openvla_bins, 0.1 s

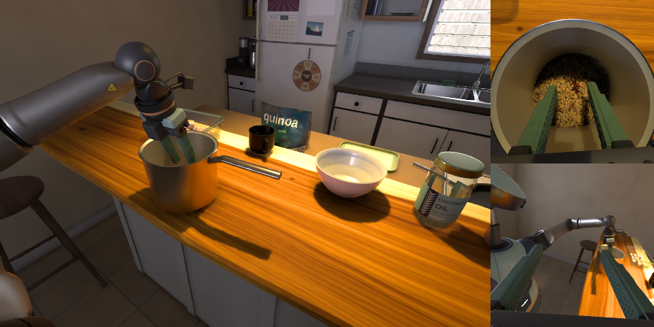R 263 -29 64, -95 -9 30, 30 -55 78, 80. L -139 -6 569, 14 67 73, 89 24 -40, 41. Camera 1449, 0 -85 -52

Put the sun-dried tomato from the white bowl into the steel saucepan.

128 128 128 128 128 128 255 128 115 119 131 129 126 151
